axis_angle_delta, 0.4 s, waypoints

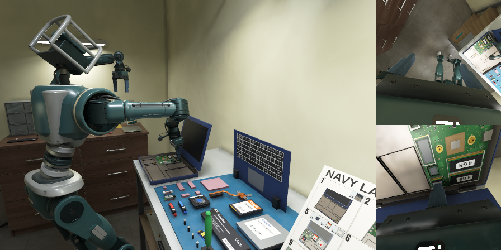R 534 -188 33, 15 -9 -99, 49 87 0, 0. L 472 250 406, 0 0 -100, 0 -100 0, 110. Base. Camera -380 -999 490, 76 62 -21, 63 -78 -1

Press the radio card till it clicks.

right position: 0.2 0.0 -1.8; gripper: 0.0
left position: 0.0 0.0 0.0
